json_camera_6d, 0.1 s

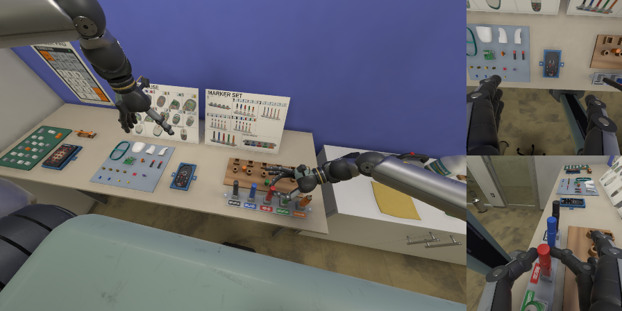R 160 127 598, -87 35 34, -10 -81 58, 15, tips 0 -18 145, 23 78 145, 0 15 146, -23 78 145. L -287 -95 534, 0 58 81, 98 17 -12, 126, tips 0 76 145, 23 -74 147, 0 -74 147, -23 -74 147. Base. Camera 707, 0 -58 -81
{"right": {"position": [0.160, 0.127, 0.598], "rotation": [-0.474, -0.478, -0.739, -0.097, -0.806, 0.583], "gripper": 0.015, "thumb": [0.000, -0.018, 0.145], "index": [0.023, 0.078, 0.145], "middle": [0.000, 0.015, 0.146], "ring": [-0.023, 0.078, 0.145]}, "left": {"position": [-0.287, -0.095, 0.534], "rotation": [0.208, -0.795, 0.570, 0.978, 0.171, -0.118], "gripper": 0.126, "thumb": [0.000, 0.076, 0.145], "index": [0.023, -0.074, 0.147], "middle": [0.000, -0.074, 0.147], "ring": [-0.023, -0.074, 0.147]}, "base": [0.000, 0.000, 0.000]}

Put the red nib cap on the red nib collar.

{"right": {"position": [0.160, 0.127, 0.599], "rotation": [-0.475, -0.478, -0.739, -0.097, -0.806, 0.584], "gripper": 0.017, "thumb": [0.000, -0.019, 0.145], "index": [0.023, 0.079, 0.145], "middle": [0.000, 0.016, 0.146], "ring": [-0.023, 0.079, 0.145]}, "left": {"position": [-0.287, -0.095, 0.534], "rotation": [0.208, -0.795, 0.570, 0.978, 0.171, -0.119], "gripper": 0.126, "thumb": [0.000, 0.076, 0.145], "index": [0.023, -0.074, 0.147], "middle": [0.000, -0.074, 0.147], "ring": [-0.023, -0.074, 0.147]}, "base": [0.000, 0.000, 0.000]}
